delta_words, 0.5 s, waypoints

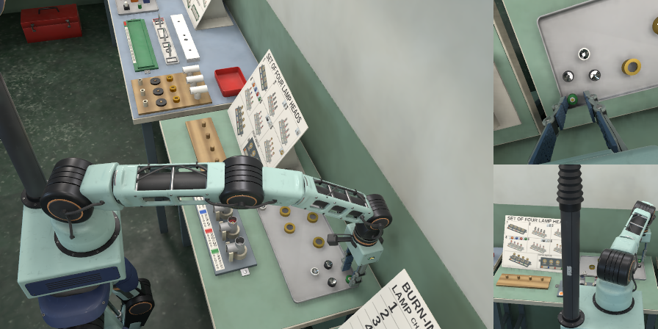R 333 1148 664, -1 100 0, -29 0 96, 40. Base. Camera 1182, 3 73 68, 100 -4 0

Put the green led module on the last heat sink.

R left 4 away 12 tipaway 0
